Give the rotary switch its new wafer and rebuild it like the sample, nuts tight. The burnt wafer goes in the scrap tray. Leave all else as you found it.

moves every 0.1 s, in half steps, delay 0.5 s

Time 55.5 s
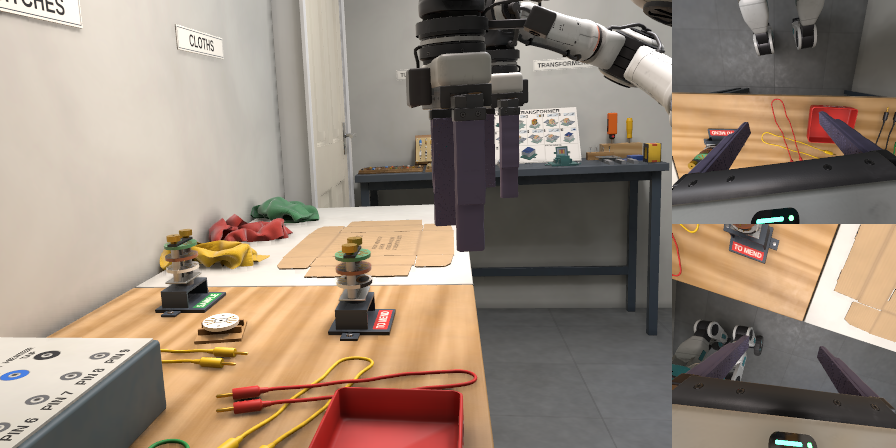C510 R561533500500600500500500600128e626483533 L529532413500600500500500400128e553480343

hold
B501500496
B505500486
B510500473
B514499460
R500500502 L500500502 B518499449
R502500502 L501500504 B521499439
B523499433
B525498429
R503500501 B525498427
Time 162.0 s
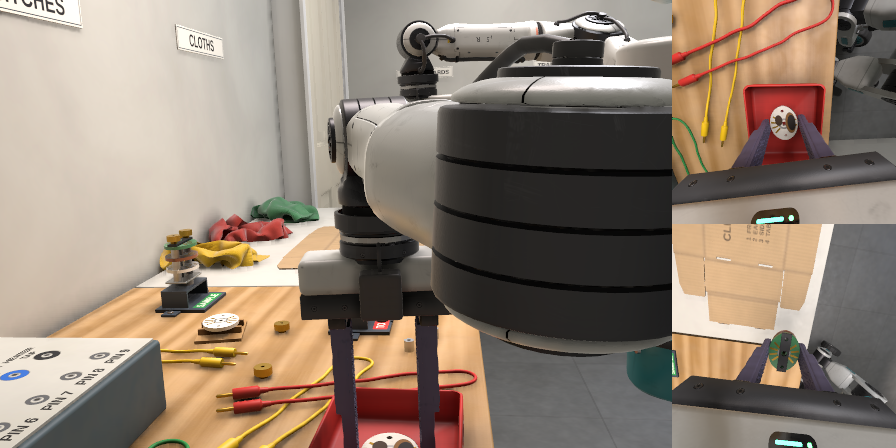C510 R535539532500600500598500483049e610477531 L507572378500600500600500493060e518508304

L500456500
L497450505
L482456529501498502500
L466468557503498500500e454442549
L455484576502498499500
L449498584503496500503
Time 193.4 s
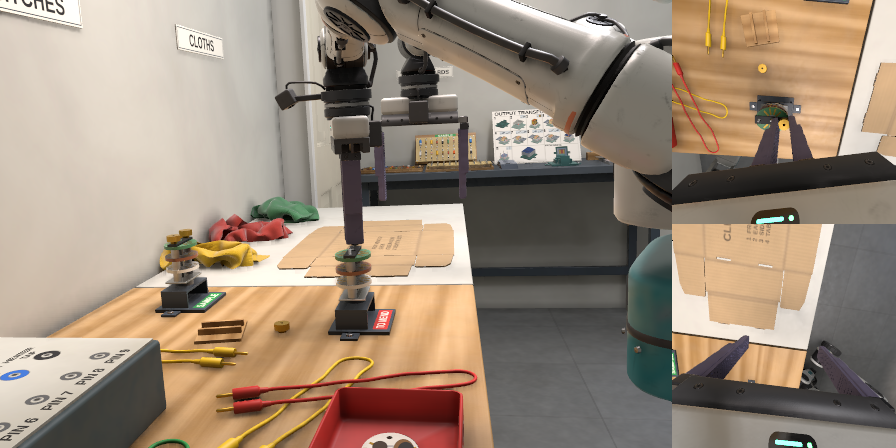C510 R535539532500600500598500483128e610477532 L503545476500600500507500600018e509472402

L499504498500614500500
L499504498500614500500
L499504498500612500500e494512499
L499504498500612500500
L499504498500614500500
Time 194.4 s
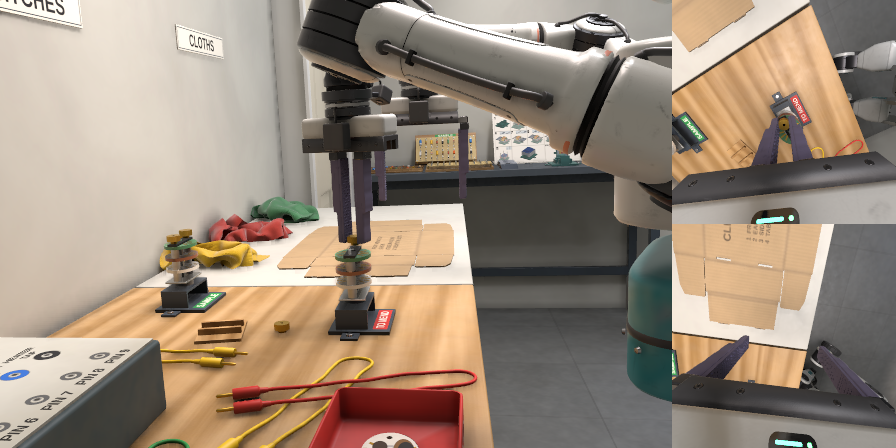C510 R535539532500600500598500483128e610478531 L504545477500600500580500441018e504481401

L498504501500612500500
L498504501500612500500
L498504501500614500500
L498504501500606500510
L498504501502566499509
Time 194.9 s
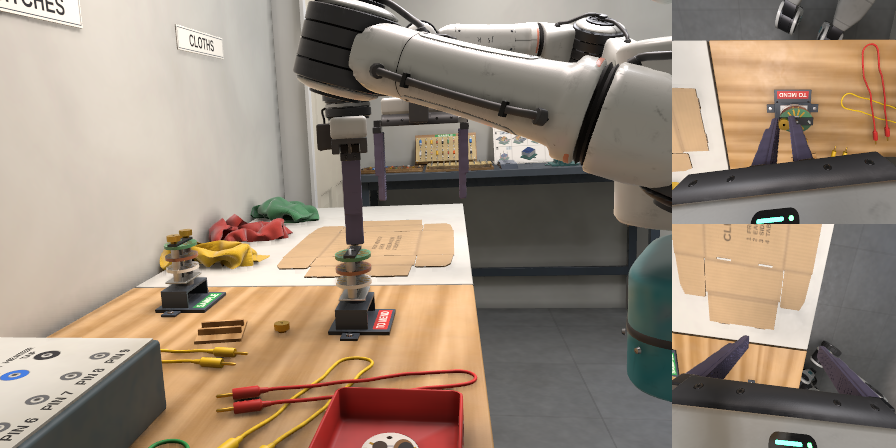C510 R535539532499600500598500483128e610478531 L504545476500600500486500401018e502486402

hold
L498504501500504500500
hold
hold
hold
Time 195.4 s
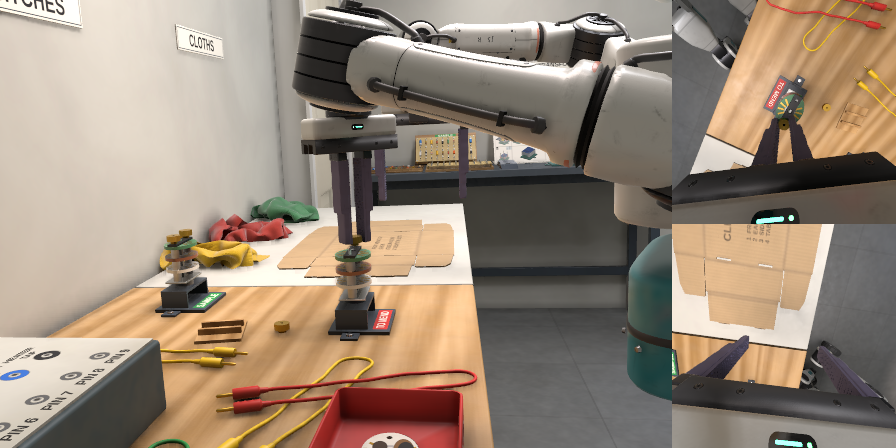C510 R535539532500600500598500483128e610477532 L503545476500600500405500468018e501488402

hold
L500498500500492500500
L500500500500450500500
L500500500500406500500
L500498500500388500500e505484496
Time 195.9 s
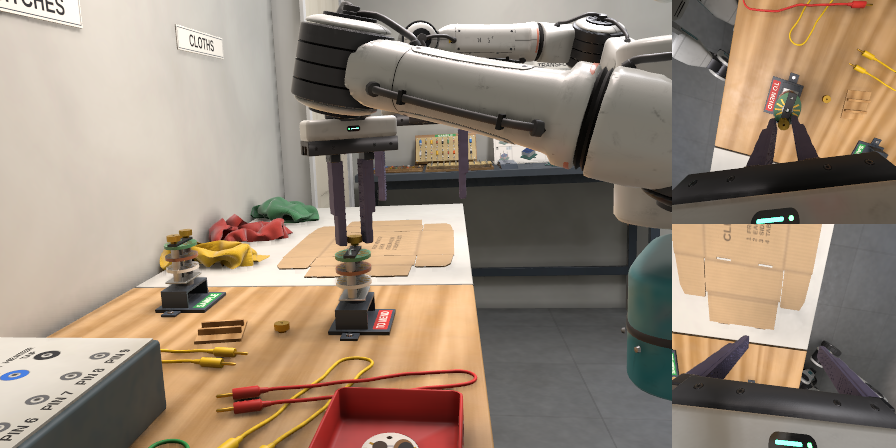C510 R535539532500600500598500483128e610477532 L503546477500600500404500472027e501489402

L501498502500384500500
L501500502500382500500
L500500500500382500500
L500500500500384500500
L502500499500384500500
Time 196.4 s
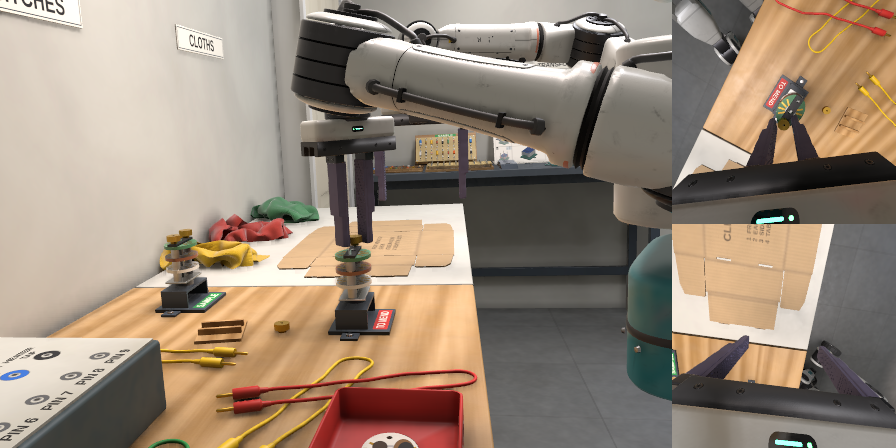C510 R535539532500600500598500483128e610477532 L503546476500600500421500439027e501488402

L500500500500384500500e507480499
L500500500500384500500
L500498500500382500500
L500500500500382500500
L500500500501384502500
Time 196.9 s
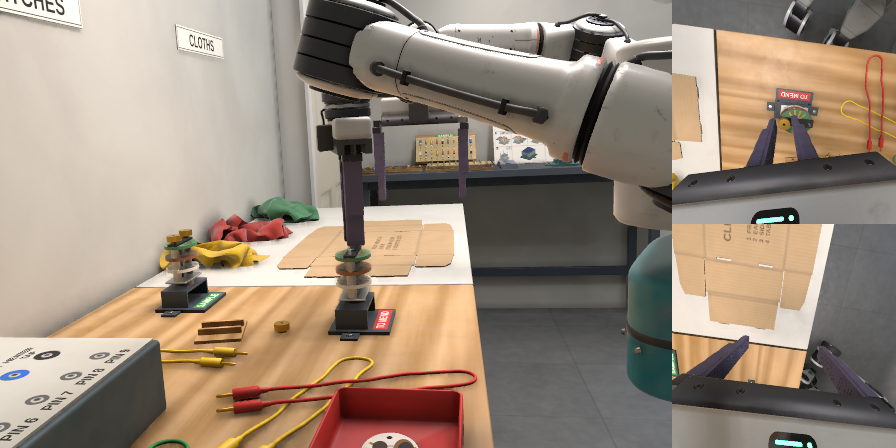C510 R535539532500600500598500483128e610478531 L503545477500600500520500402027e503484402

L500500500501384502500
L500498500500382500500
L500500500500382500500e511478501
L500500500500384500500
L500500500500384500500
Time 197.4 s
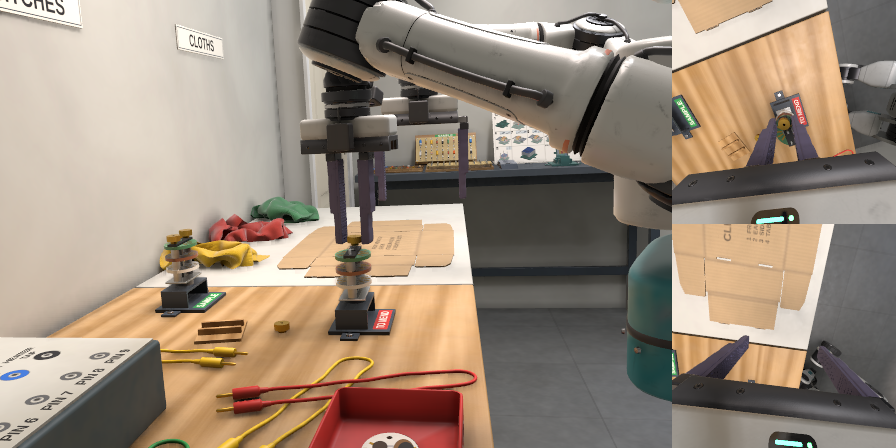C510 R535539532500600500598500483128e610477531 L503545477500600499597500476027e505480402

L500500500500384500500
L500500500500384500500
L500498500500382500500e518476504
L500498500500382500500
L500498500500384500500
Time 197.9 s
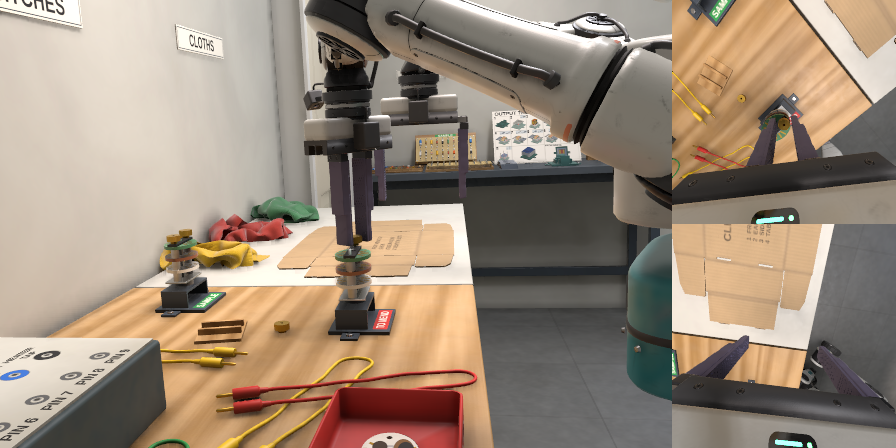C510 R535539532500600500598500483128e610477532 L503545476500600500564500577027e507475402

L500500500500384500500
L500500500500384500500
L501500502500392500473
L500500500500432500500
hold
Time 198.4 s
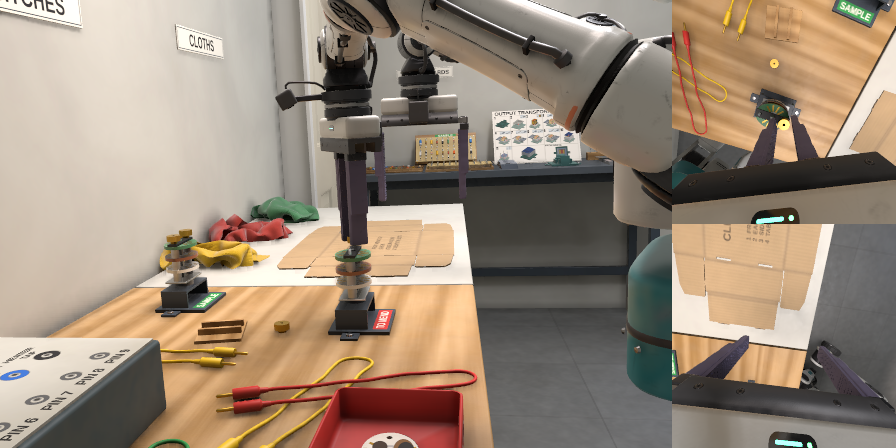C510 R535539532500600500598500483128e610477532 L503545476500600500459500591027e511470402

hold
hold
L500500500500500500500
hold
hold
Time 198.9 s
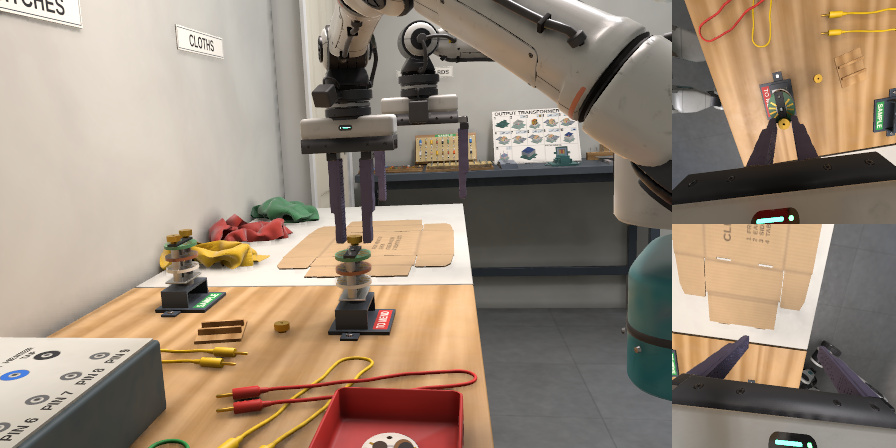C510 R535539532500600500598500483128e610477532 L503545477500600500402500519027e515465403

L500500500500550500500
L500500500500600500500
L500500500500616500500
L500500500500616500500e486518498
L500500500500616500500
L500500500500616500500
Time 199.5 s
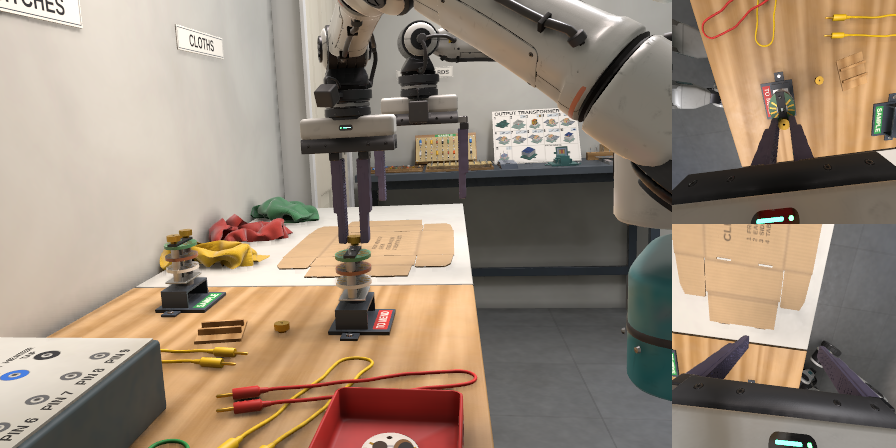C510 R535539532500600500598500483128e610477532 L503545476500600500402500518019e515465403

L500500500500616500500
L500500500500616500500
L500500500500618500500
L500500500500618500500
L500500500500616500500e492512499
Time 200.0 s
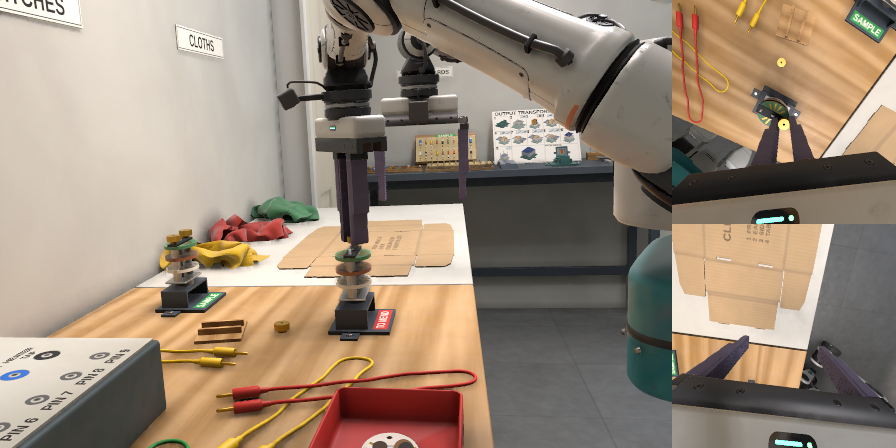C510 R535539532500600500598500483128e610478532 L503545476500600500466500594019e511470402

L500500500500616500500
L500500500500618500500
L500500500500618500500
L500500500500616500500
L500500500500616500500
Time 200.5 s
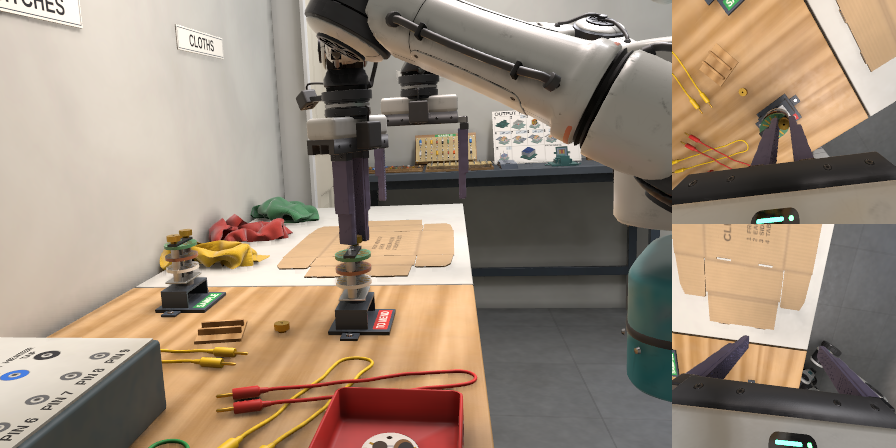C510 R535539532500600500598500483128e610478531 L503545476500600500570500572019e506476401

L500500500500616500500
L500500500500618500500e497510500
L500500500500618500500
L500500500500616500500
L500500500500616500500
